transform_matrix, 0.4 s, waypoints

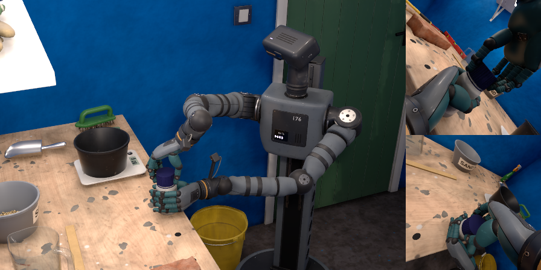R 563 -251 996, 1 0 -100, 18 -98 0, 46, tips 16 17 124, 21 77 125, 3 79 126, -13 71 122, -27 73 109. L 567 -288 950, 27 -96 3, -96 -27 -12, 18, tips 15 -27 122, 20 -67 123, 3 -52 123, -12 -63 122, -28 -90 109. Camera 1789 398 1868, -81 -35 -47, -39 92 0
right matrix: 0.984 0.176 0.006 0.563 0.176 -0.984 0.003 -0.251 0.006 -0.001 -1.000 0.996; gripper: 0.046; thumb: 0.016 0.017 0.124; index: 0.021 0.077 0.125; middle: 0.003 0.079 0.126; ring: -0.013 0.071 0.122; little: -0.027 0.073 0.109
left matrix: -0.120 -0.956 0.268 0.567 -0.003 -0.269 -0.963 -0.288 0.993 -0.117 0.029 0.950; gripper: 0.018; thumb: 0.015 -0.027 0.122; index: 0.020 -0.067 0.123; middle: 0.003 -0.052 0.123; ring: -0.012 -0.063 0.122; little: -0.028 -0.090 0.109

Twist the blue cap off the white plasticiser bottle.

right matrix: 0.867 0.498 0.000 0.562 0.498 -0.867 0.000 -0.251 0.000 -0.001 -1.000 0.996; gripper: 0.029; thumb: 0.018 0.066 0.104; index: 0.020 0.047 0.116; middle: 0.005 0.061 0.120; ring: -0.013 0.070 0.121
left matrix: -0.122 -0.971 0.205 0.565 0.007 -0.207 -0.978 -0.288 0.993 -0.117 0.032 0.949; gripper: 0.003; thumb: 0.016 -0.064 0.107; index: 0.020 -0.055 0.121; middle: 0.005 -0.042 0.119; ring: -0.012 -0.062 0.122; little: -0.027 -0.090 0.109
